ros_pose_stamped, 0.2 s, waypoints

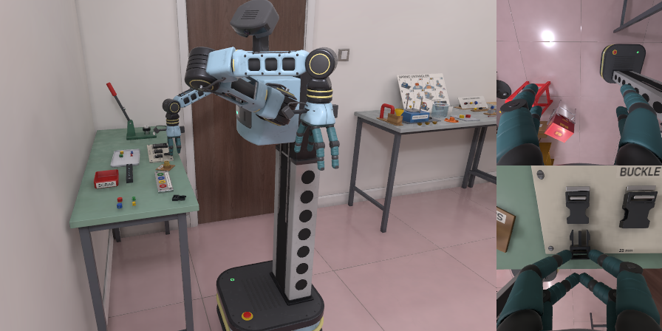R 334 -441 29, 0 0 -100, 0 -100 0, 22, tips 19 -18 130, 19 21 131, -19 6 127, -19 -6 126. L 76 496 296, 0 0 -100, 0 -100 0, 112, tips 19 66 131, 19 -66 131, -19 -66 131, -19 66 131. Base. Camera 485 1253 590, -28 -89 -36, -96 30 0
right_pose: {position: {x: 0.3335, y: -0.4409, z: 0.0287}, orientation: {x: -1.000, y: -0.001, z: 0.001, w: 0.001}}
right_gripper: {position: 0.0222}
right_thumb: {thumb_x: 0.0185, thumb_y: -0.0178, thumb_z: 0.1304}
right_index: {index_x: 0.0186, index_y: 0.0206, index_z: 0.1307}
right_middle: {middle_x: -0.0186, middle_y: 0.0065, middle_z: 0.1266}
right_ring: {ring_x: -0.0186, ring_y: -0.0059, ring_z: 0.1262}
left_pose: {position: {x: 0.0765, y: 0.4955, z: 0.2963}, orientation: {x: 1.000, y: 0.000, z: -0.001, w: 0.000}}
left_gripper: {position: 0.1117}
left_thumb: {thumb_x: 0.0186, thumb_y: 0.0661, thumb_z: 0.1310}
left_index: {index_x: 0.0186, index_y: -0.0662, index_z: 0.1310}
left_middle: {middle_x: -0.0186, middle_y: -0.0662, middle_z: 0.1310}
left_ring: {ring_x: -0.0186, ring_y: 0.0661, ring_z: 0.1310}
base: {forward: 0.0000, left: 0.0000, turn_left: 0.000}

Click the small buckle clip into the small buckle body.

right_pose: {position: {x: 0.3360, y: -0.4396, z: 0.0267}, orientation: {x: -1.000, y: -0.001, z: 0.011, w: -0.002}}
right_gripper: {position: 0.0078}
right_thumb: {thumb_x: 0.0185, thumb_y: -0.0057, thumb_z: 0.1261}
right_index: {index_x: 0.0186, index_y: 0.0004, index_z: 0.1231}
right_middle: {middle_x: -0.0186, middle_y: 0.0009, middle_z: 0.1240}
right_ring: {ring_x: -0.0186, ring_y: -0.0003, ring_z: 0.1232}
left_pose: {position: {x: 0.0764, y: 0.4962, z: 0.2958}, orientation: {x: 1.000, y: 0.000, z: -0.001, w: 0.001}}
base: {forward: 0.0001, left: 0.0000, turn_left: 0.000}
